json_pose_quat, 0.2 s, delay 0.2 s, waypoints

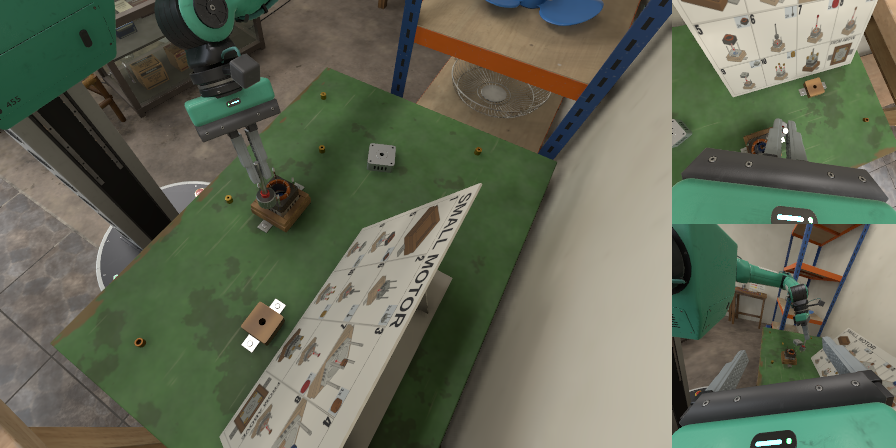R 323 -309 329, 14 99 -7, 90 -10 42, 110. L 521 39 201, 45 -24 -86, -46 -89 1, 7. Base. Camera 795 -176 617, -27 42 -87, 84 54 0
{"right": {"position": [0.323, -0.309, 0.329], "rotation": [0.325, -0.437, -0.586, -0.600], "gripper": 0.110}, "left": {"position": [0.521, 0.039, 0.201], "rotation": [0.067, 0.937, -0.230, 0.256], "gripper": 0.007}, "base": [0.000, 0.000, 0.000]}

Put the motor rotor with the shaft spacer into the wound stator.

{"right": {"rotation": [0.324, -0.437, -0.586, -0.600]}, "left": {"position": [0.488, 0.094, 0.185], "rotation": [0.048, 0.951, -0.170, 0.255], "gripper": 0.000}}
